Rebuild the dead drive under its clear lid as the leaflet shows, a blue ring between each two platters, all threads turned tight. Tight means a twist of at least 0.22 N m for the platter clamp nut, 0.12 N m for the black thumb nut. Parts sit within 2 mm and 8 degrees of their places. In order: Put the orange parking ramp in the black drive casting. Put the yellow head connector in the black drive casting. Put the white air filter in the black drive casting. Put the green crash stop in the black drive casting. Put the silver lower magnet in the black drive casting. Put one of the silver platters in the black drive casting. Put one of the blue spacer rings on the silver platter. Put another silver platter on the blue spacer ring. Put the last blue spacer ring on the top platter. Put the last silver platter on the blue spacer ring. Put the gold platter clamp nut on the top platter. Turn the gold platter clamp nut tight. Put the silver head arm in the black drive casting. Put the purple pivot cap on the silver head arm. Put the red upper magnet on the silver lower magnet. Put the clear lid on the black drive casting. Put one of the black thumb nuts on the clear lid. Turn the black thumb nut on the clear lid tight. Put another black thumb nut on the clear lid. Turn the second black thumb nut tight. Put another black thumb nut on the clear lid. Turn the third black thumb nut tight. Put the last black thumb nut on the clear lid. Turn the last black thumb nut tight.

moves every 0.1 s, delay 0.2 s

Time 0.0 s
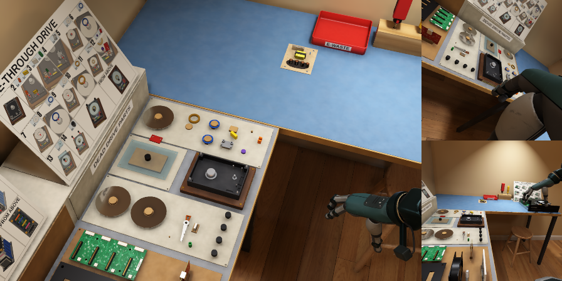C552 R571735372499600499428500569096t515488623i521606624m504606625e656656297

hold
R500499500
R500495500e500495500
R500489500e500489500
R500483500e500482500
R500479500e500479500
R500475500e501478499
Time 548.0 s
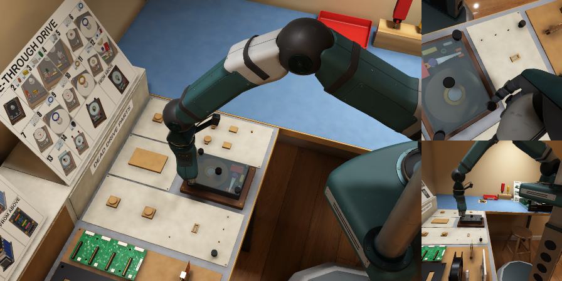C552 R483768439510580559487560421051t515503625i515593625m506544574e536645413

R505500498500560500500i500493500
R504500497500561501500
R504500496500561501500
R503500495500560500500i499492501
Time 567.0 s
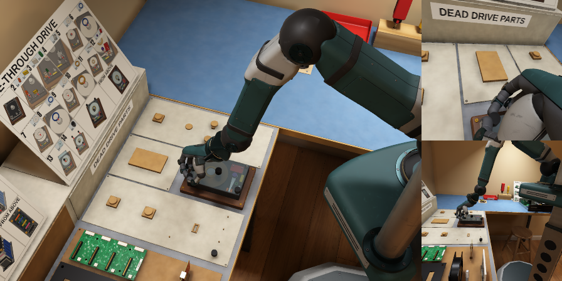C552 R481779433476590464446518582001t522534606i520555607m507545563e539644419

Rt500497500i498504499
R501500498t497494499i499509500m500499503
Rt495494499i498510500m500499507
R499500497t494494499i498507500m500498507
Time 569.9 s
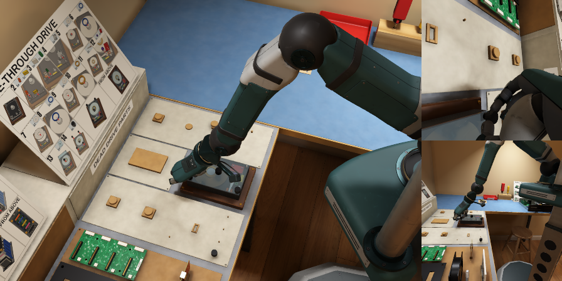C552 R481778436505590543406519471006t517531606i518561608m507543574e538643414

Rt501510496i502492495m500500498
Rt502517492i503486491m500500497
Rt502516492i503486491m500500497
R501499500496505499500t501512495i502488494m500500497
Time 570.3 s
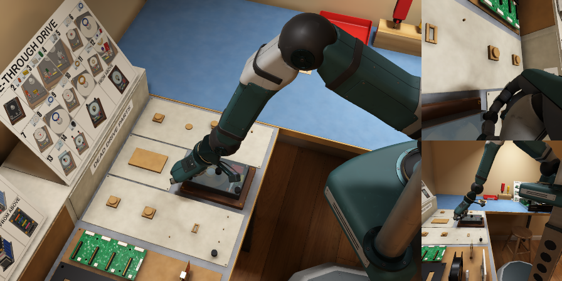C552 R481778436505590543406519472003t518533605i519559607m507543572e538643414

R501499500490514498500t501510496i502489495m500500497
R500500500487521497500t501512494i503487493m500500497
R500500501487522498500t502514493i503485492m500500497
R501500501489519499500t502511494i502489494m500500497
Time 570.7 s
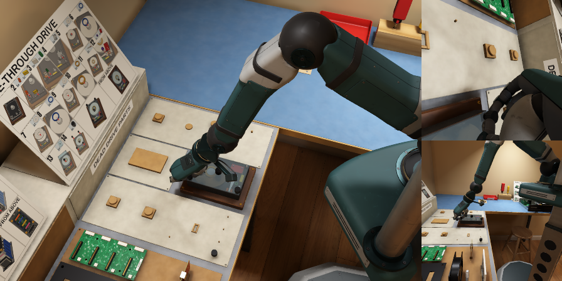C552 R482778436513594531403519485003t517533606i519558607m507543569e538643415

R501500501492515499500i501490495m500500497
R501500501493513500500t503508496i501493497m500500497
R501500501494512500500t503510495i501491496
R501500501495511501500t504512493i502489494m500501498
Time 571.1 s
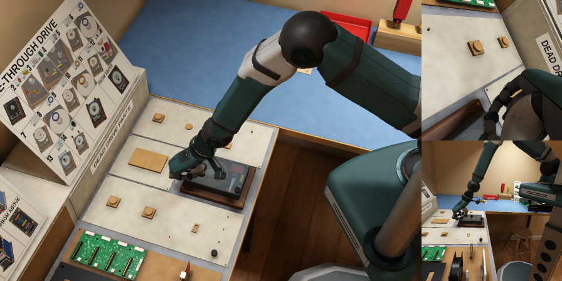C552 R482779435520597515402519506002t516533606i519558607m507543565e538643416

R501500501495511501500t504514492i502487493
R501500501495512501500t505516491i503486492m500502499
R501500501495512501500t505517489i501484490
R501500500495511501500t506518489i501483490
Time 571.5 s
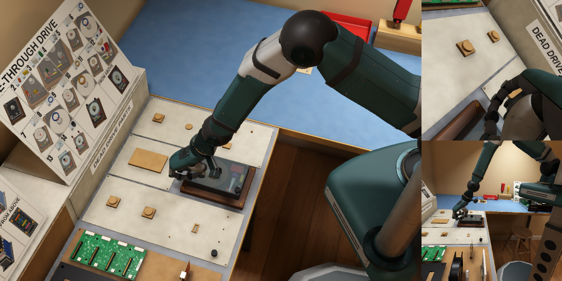C552 R482779435520598504404519520002t515534606i521558607m507545563e539643417

R501499501495511501500i503484491
R501499502495511501500
R501500501495511502500
R501500501495512502500
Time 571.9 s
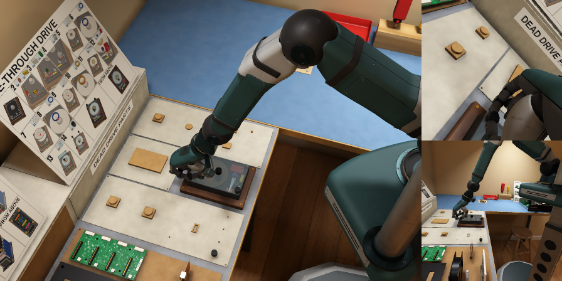C552 R482779434518598494408519534003t514534606i519558607m507545563e539643417

R501500502495512502500
R501500502495511502500
R502500502495511502500
R502500501495512503500t506519488
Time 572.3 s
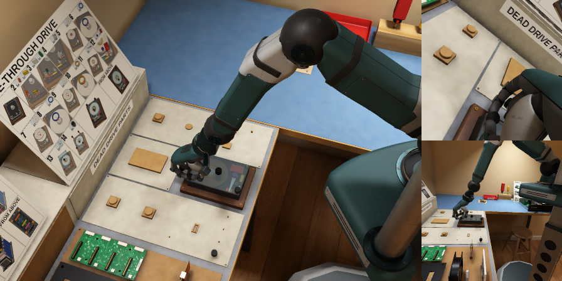C552 R482779434513598485414519547003t516534606i520558607m507546563e539643418

R502500501495512503500
R502500501495511503500
R502500501495511503500
R502500501495511503500
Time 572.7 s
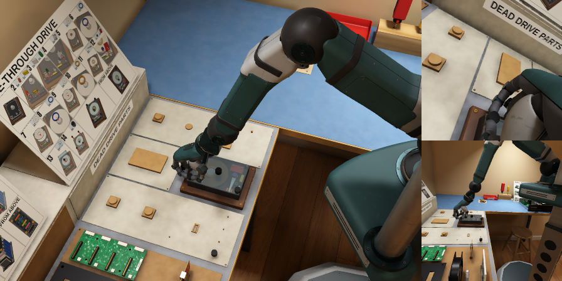C552 R482779434506597477421519559003t515534606i520558607m507546563e539643418

R502500501495512504500
R502500501495512504500
R502500501495512504500
R502500501495512505500
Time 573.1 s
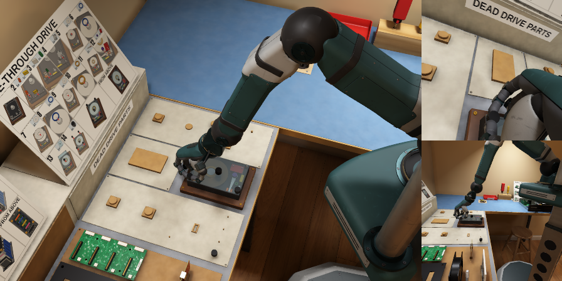C552 R482779433496595470430519569002t514534606i520558607m507546563e539643419

R502500501495511505500
R502500501495512505500t508518488i502484492
R502500501495512506500
R502500501496510505500
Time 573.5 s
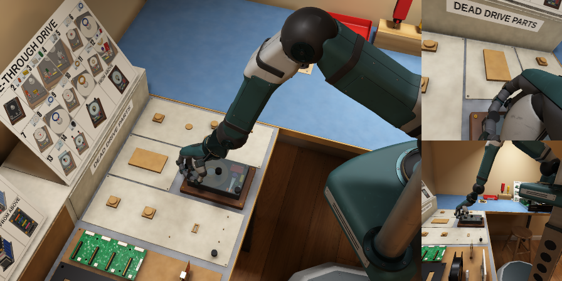C552 R481779433484592466441519578002t517534606i520558607m507546563e539644419

hold
R502500501499502501500
hold
hold
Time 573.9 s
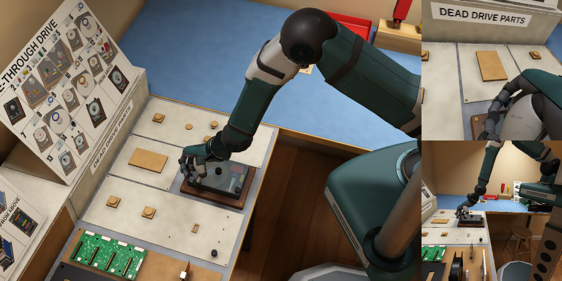C552 R481779433476590464446518582002t517534606i519557607m507546563e539644419

hold
Rt503510495i501492496
Rt499500500i500499500
Rt500498500i500502500
Rt500496501i499504500
Rt500492499i499509499m500499503
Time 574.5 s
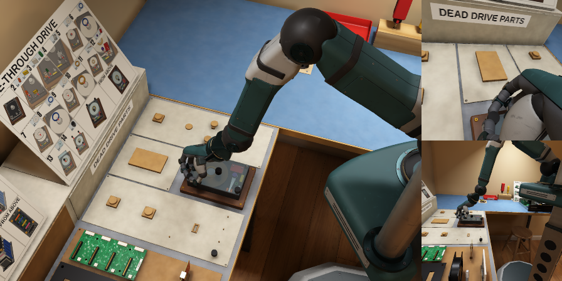C552 R481779433476590464446518582004t517533607i519559608m507546563e539644419

Rt499492500i498509500m500499506
Rt500496499i499506500
R500500499t500500499i499501500m500500506
R500496499t500502499m499500505
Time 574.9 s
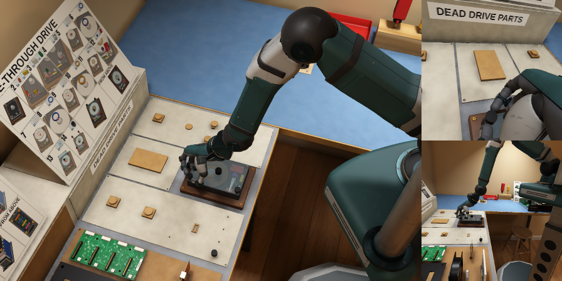C552 R481779434476590464447519583017t517524607i518568608m507544567e539644419

R500488499m499499505
R500484500t500501500
R501486499
R502491494502496499500
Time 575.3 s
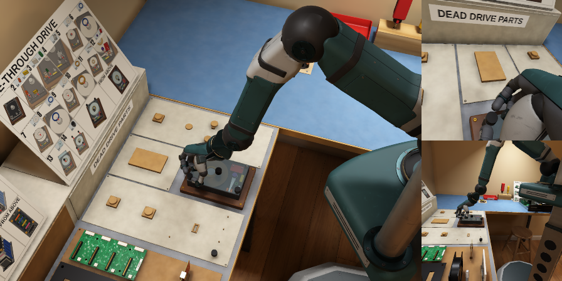C552 R481776433476590464447519582015t517526606i517568608m506544573e541641419

R504495485504491499500
R507499476506487499500
R509502471507484499500
R510504469507483498500
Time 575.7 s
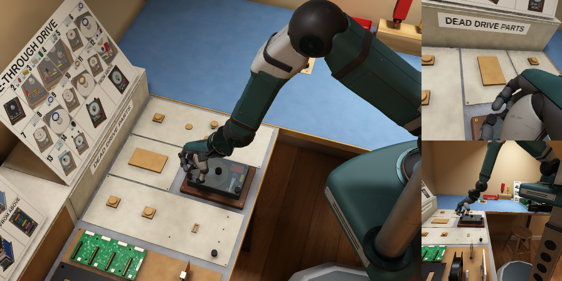C552 R483773429480592465440516579014t517526606i517568608m506543574e542638416

R510505469507483498500
R509505469507482499500
R509505468508482499500
R509505468507482499500
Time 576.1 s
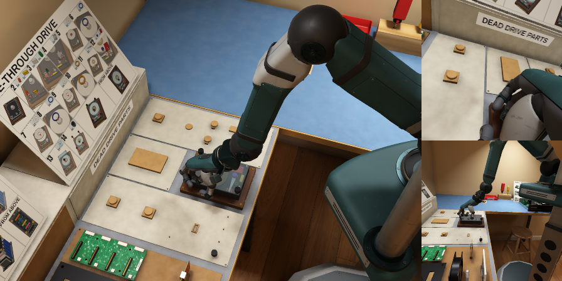C552 R487774418489595472424511564014t517526606i517568608m506543574e540637410

R509505469507483500500
R510505469507483500500
R510505469507482500500
R510505469507482500500
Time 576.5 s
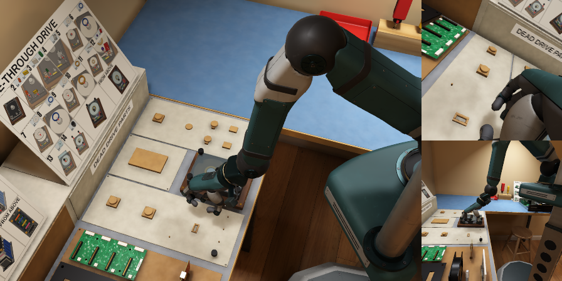C552 R491777406496598481410505543014t517526606i517568608m506543574e538638403

R510506470507482500500
R509507470507482500500
R510508470507482500500
R509509473506484501500
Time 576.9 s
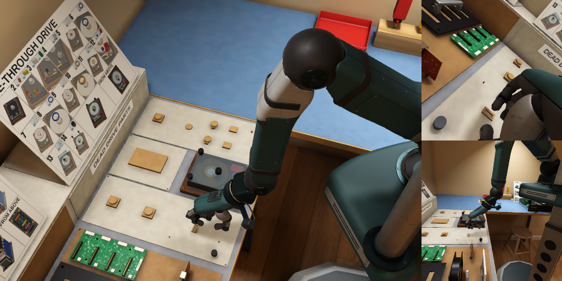C552 R495779394500600491402502519014t517526606i517568608m506543574e537639395

R507511478505488501500
R504510485503492501500
R502505493
R501501497500499500500
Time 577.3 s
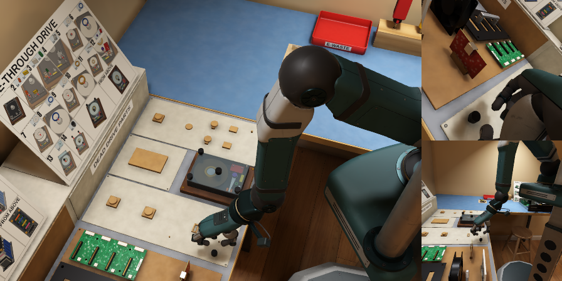C552 R499783385500600500400500499014t517526606i517568608m506543574e534643389

hold
hold
hold
R497504500
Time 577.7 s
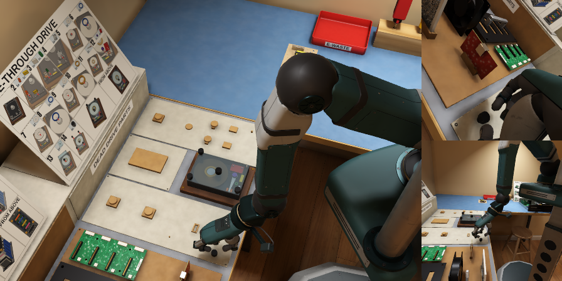C552 R499784384500600500400500497014t517526606i517568608m506543574e534643389

R495509499
R496513499
R498513500
R500509501
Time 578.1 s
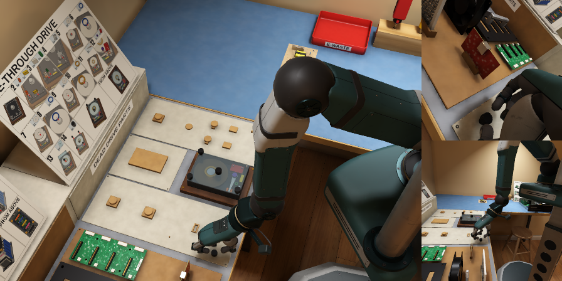C552 R497787384500600500400500497014t517526606i517568608m506543574e532646389

hold
R500500500
hold
Rt501505500i501495500
hold
Rt500504500i500495500
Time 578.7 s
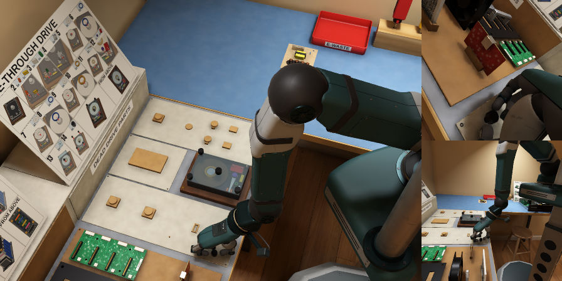C552 R497789384500600500400500497014t517526606i517568608m506543574e531649389

Rt500502500i500495500
Ri501495500
Rt500502500i501495500
Rt500503500i500497500
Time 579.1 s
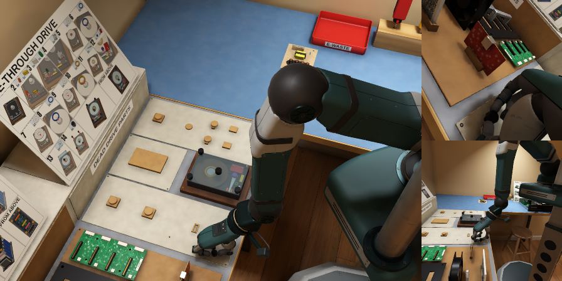C552 R497789384500600500400500497006t518531606i518561608m506543574e531649389

Rt500501499i500498499
Rt501503498i501496497m500500497
Rt501505497i501493496
R501499500m501500497
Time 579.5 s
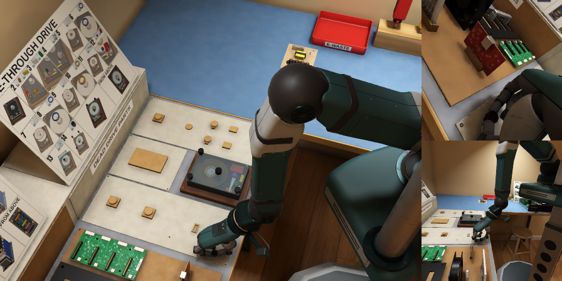C552 R497789384500600500400500497005t517532607i518559608m506543574e531648389

R501492503t500507497i501493497m501500497
R503483507500502500500m500500497
R508472518500505500500m500500497
R512466530500508500500m500500497
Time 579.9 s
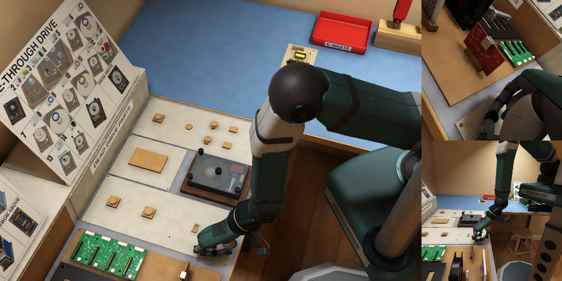C552 R497787385500600500400500497003t518533606i518559608m507543569e533645390

R516467542500511500500
R518472549500513500500m500500497
R521481555500515499500
R522490558500516499500
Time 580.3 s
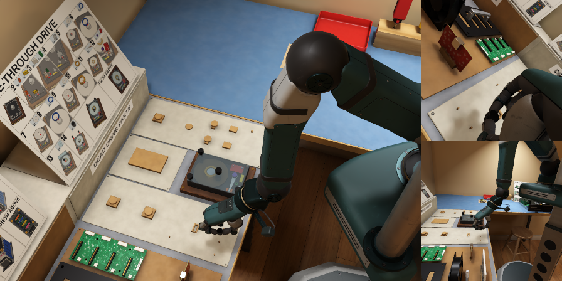C552 R503774397499600500401500510002t518534606i518559608m507543566e541633399

R522496560500517500500m500501498
R522500560501517500500
R523503560501517500500
R523505558501516499500
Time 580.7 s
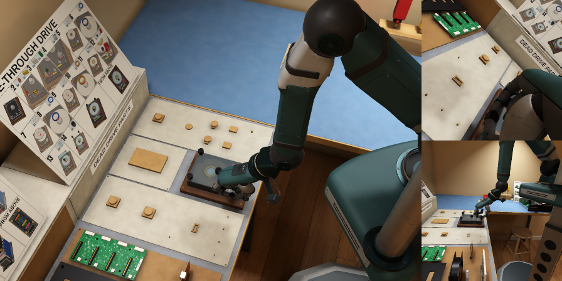C552 R511770420500600499405500533003t518534606i518559608m507544563e547630414

R519509549500514499500
R515512538500511500500
R510512524501506500500
R505509513501503500500
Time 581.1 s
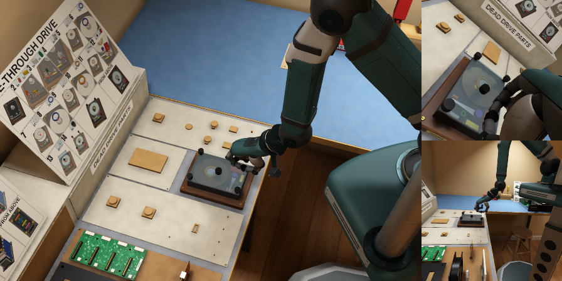C552 R519773440500600499414501552003t518534606i518559608m507544563e551633426

R502505505
hold
R501500501
hold
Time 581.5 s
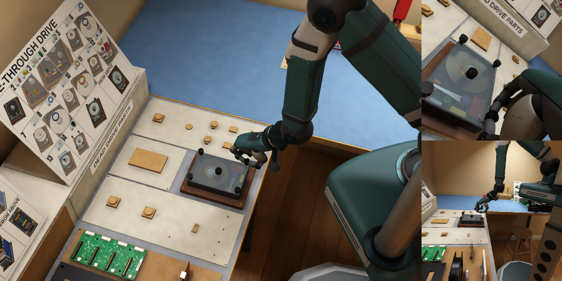C552 R521776444500600500417500555003t518534606i518559608m507544563e551635429

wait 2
R500502500501501502500
R500504500501502505500
R500506500501502504500
R501507500
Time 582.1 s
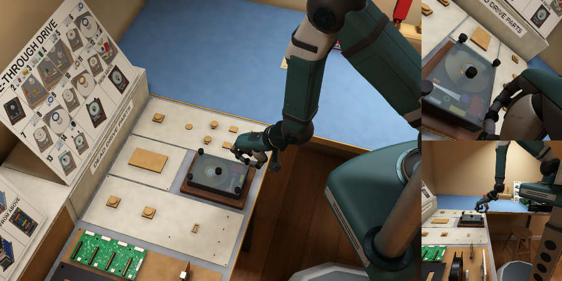C552 R521776445498600501417498556003t518534606i518559608m507544563e550637430

hold
hold
R500501500
hold
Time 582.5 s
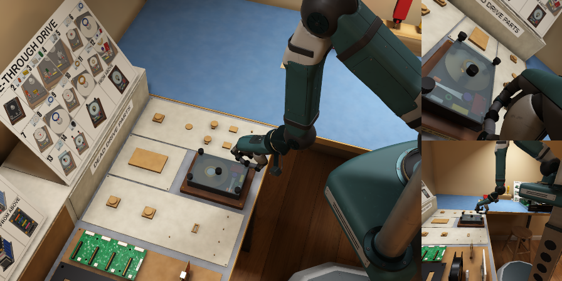C552 R521778445495600501418496557003t518534606i518559608m507544563e549639431

Rt501504498i501494497
Rt500501499i500498499
Rt500499500i500501500
Rt500496500i500503500
Rt499494501i499505500
Rt498484501i498518499m500499505
Rt498482509i497525512m500499506
Rt499482515i498521517m500501507
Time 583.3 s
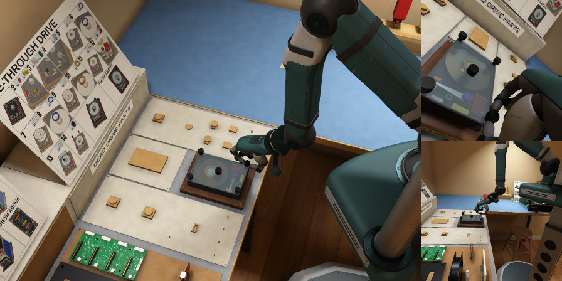C552 R521779445496600501418496557015t517526607i517567608m507544564e549639431

Rt499485516m500500506
Rm500500505
Rt501496503i500502501
Rt500499501i500502501m500500502
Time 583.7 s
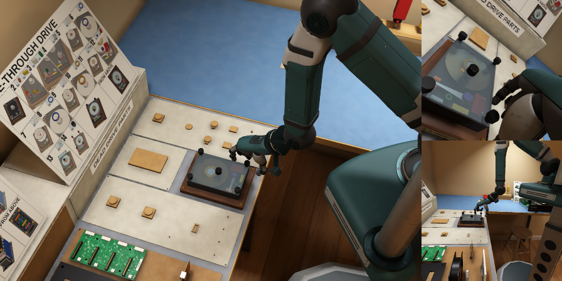C552 R521778445496600501418496557046t515505624i515588625m507544572e549639431

R500498500t501499500
R500491500t499499500
R500484500500499499500
R500481499501493493500
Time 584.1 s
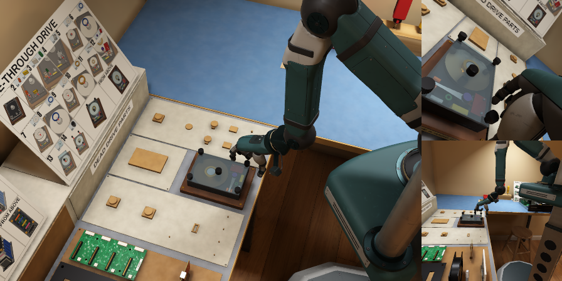C552 R521777445496600501418496557048t516504625i515591626m507544574e549638430

R500482500503485486500
R498485500503476478500
R499487500502468472500
R499487500501463470500
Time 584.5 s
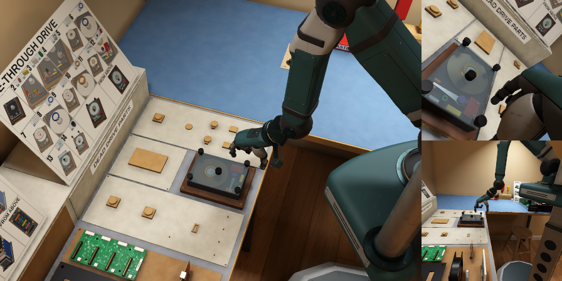C552 R521770445513599505409510540048t515504624i515590626m507544574e555628426

R500487500499460471500
R500488499496459473500
R501489499494458475500
R501492498495454481500
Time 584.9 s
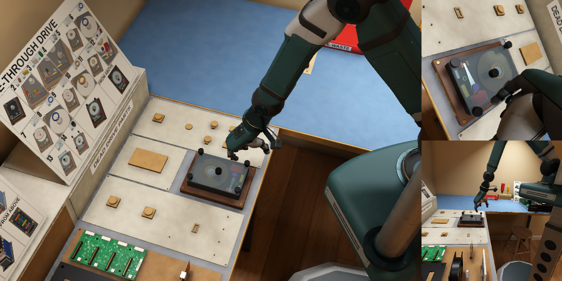C552 R523765445544587521412547489048t515504624i515590626m507544574e556625422

R500496498496449487500
R499500497498445493500
R499501498499443498500
R500502499500442500500
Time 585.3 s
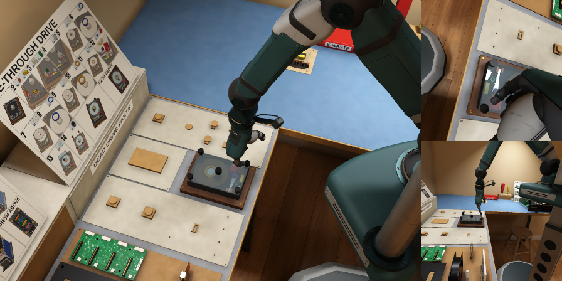C552 R522762445536580548452560436048t515504624i515590626m507544574e553627420

R500502500500443500500
R499502500500444500500
R499502501500445500500
R499502502500450500500
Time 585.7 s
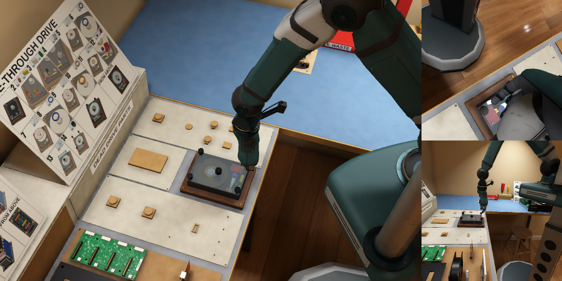C552 R520763446490580559513560421048t515504624i515590626m507544574e554625419

R499501503500457500500
R499501502500467500500
R499501502500478500500
R499500501500489500500
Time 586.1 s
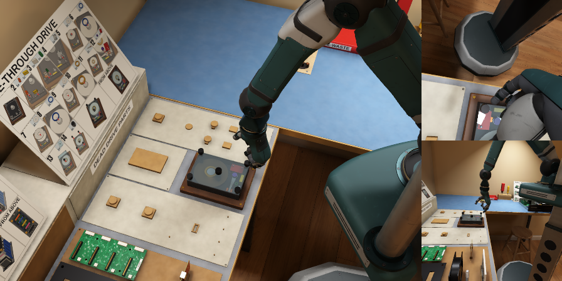C552 R519764446458580543556560443048t515504624i515590626m507544574e555625420

hold
R500500500
hold
hold
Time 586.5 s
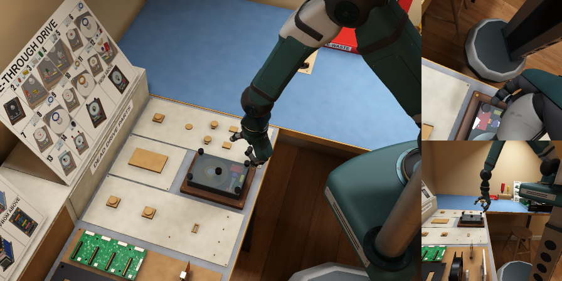C552 R518764446454580538562560449048t515504624i515590626m507544574e555625420

R500504500
R500507500
R500508500
R500507501
R497504503
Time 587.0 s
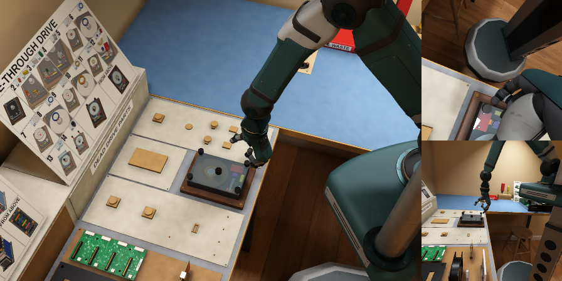C552 R518766446454580538562560449048t515504624i515590626m507544574e554626421

R494502505500504500500
R497500505500524500500
R501500505500545500500
R504500504500557500500i500497500
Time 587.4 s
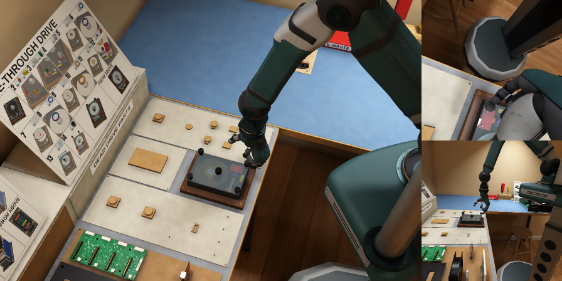C552 R517767448459580544555560442050t515504624i515593625m507544574e553628421

R505500503500560500500i500496500
R505500502501560501500i500495500
R505500501501560501500i499495500
R505500499501560501500
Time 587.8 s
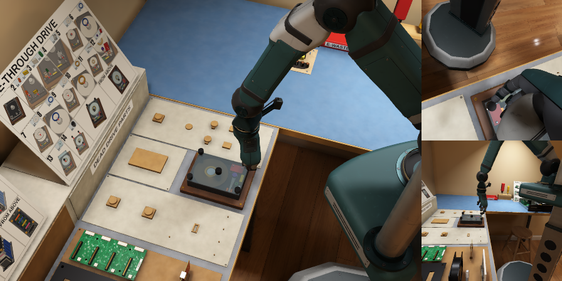C552 R521767449504580560495560420050t515504624i516593625m507544574e552629422

R505500498500560500500i499494501
R504500497500560500500i499493501
R503500496500561500500
R503500496500561500500i499492501
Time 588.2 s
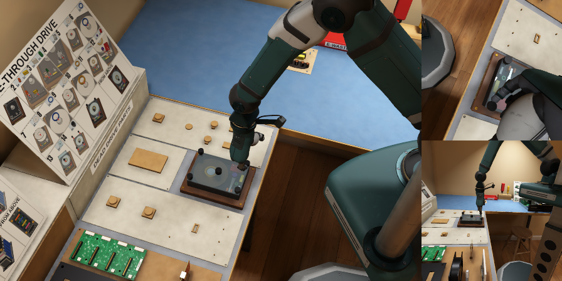C552 R525767447548580537438560450050t515504624i516593625m507544574e552630424

R503500495500561500500
R502500495500561500500i498492501
R501500494500560500500i499491500
R500500495500560500500i499491500
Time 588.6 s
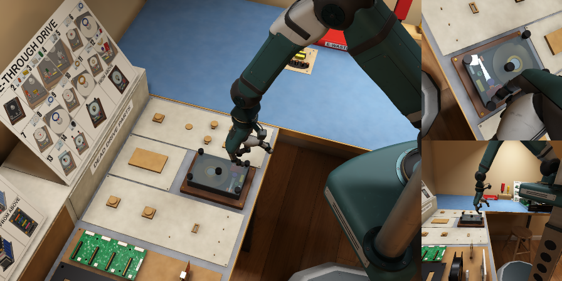C552 R525767443559580489422560514050t515504624i515593625m507544574e553630426

R499500494500560500500i499491500
R498500495500560500500i499491501
R497500495500561500500
R496500497500560500500i500490501
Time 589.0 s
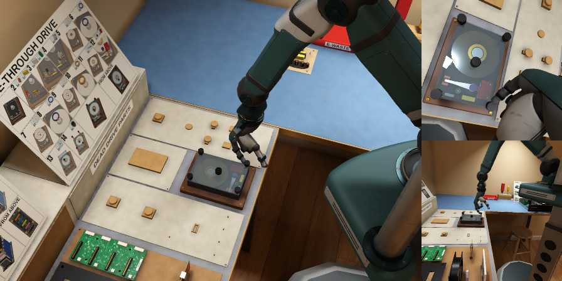C552 R523767440531580449458560568049t515504624i514592625m507544574e555629427

R496500497500560499500
R496500498499560499500i501490500
R496500499500560499500
R496500500500561500500
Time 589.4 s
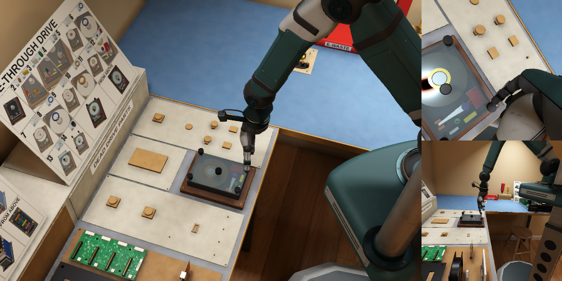C552 R519767440482580443523560577049t515504624i515592625m507544574e556628426

R496500501500561500500i500489500
R497500502500560500500
R497500504500560500500
R497500504500560500500i500488501
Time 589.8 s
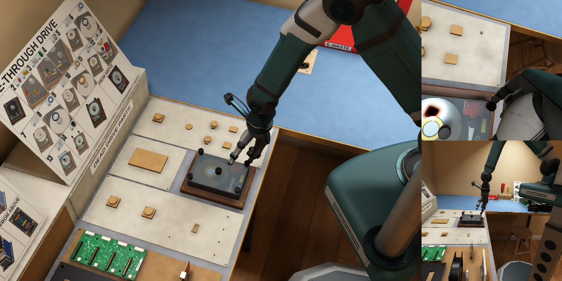C552 R516767442445580475572560533049t515504624i516592625m507544574e555627424

R498500504500557500500i499488501
R502499502500537500500
R505499499500512500500
R504500498500480500500
